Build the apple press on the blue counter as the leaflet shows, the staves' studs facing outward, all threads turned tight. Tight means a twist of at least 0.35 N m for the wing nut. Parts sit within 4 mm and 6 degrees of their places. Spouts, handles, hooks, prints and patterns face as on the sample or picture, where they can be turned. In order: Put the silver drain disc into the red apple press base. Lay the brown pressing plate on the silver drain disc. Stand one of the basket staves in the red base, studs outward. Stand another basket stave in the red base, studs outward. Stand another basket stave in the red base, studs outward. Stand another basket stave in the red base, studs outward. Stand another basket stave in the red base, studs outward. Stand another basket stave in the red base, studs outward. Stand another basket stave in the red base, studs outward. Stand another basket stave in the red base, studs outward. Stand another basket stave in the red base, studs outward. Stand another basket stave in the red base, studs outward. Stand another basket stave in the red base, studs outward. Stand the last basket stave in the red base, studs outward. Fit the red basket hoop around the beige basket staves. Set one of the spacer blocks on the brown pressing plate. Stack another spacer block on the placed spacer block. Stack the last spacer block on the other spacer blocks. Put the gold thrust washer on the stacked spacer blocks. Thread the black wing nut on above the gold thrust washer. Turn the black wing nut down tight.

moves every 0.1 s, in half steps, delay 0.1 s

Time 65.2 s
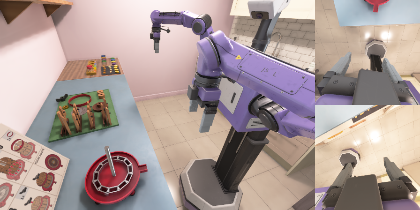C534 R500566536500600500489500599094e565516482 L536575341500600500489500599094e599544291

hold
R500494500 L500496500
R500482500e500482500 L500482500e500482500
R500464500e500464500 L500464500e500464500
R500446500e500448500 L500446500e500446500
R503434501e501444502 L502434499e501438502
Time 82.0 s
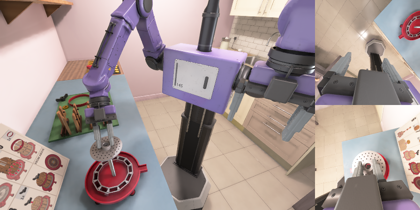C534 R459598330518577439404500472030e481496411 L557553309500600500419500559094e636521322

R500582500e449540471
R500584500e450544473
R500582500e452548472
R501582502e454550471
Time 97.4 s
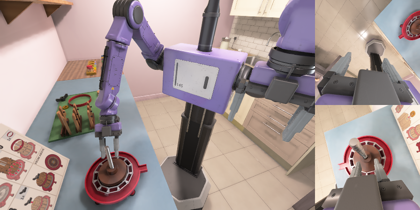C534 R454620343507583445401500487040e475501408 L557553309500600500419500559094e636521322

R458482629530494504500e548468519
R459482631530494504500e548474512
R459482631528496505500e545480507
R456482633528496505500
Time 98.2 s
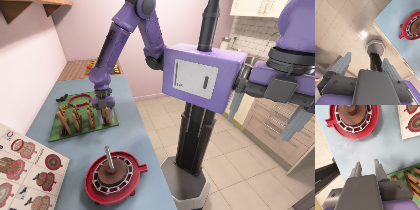C534 R440614386505596474402500481040e487494412 L556553309500600500419500559094e636521322

R457480632528494505500e514506488
R456482633528494505500e504508486
R456490630528494505500
R463506606525496507500
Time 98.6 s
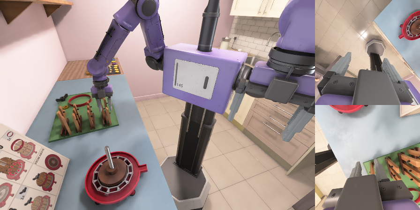C534 R434611405503599487402500478040e488494411 L557553309500600500419500559094e636521322

R474520577521496504500
R485522543
hold
hold
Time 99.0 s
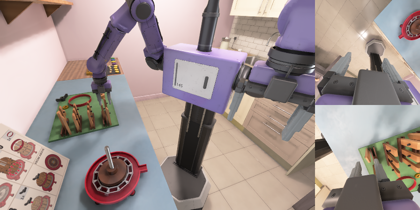C534 R429613420501600499403500476040e484497409 L556553309500600500419500559094e636521322

R501500502501500502500
hold
hold
hold
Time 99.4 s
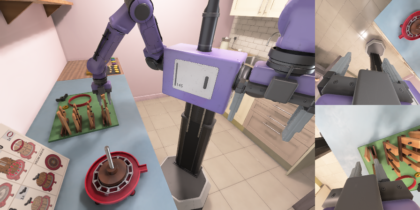C534 R429613420500600500403500476040e484497408 L557553309500600500419500559094e636521322

R499508498500488500500
R499516498500476500500
R500522500500464500500e478504506
R500524500500462500500
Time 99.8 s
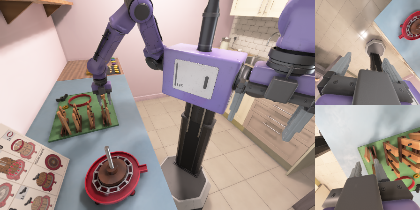C534 R429615420500600500405500469040e482497409 L557553309500600500419500559094e636521322

R500524500500460500500
R500526500500464500500
R500540500500474500500
R500552500
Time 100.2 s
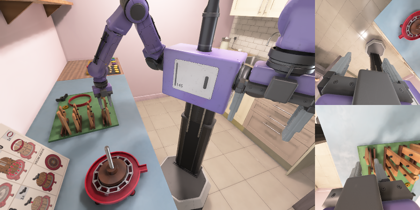C534 R429619420500600500414500449040e477497411 L557553309500600500419500559094e636521322

R500554500
R498544501501500502487
R500528500
hold
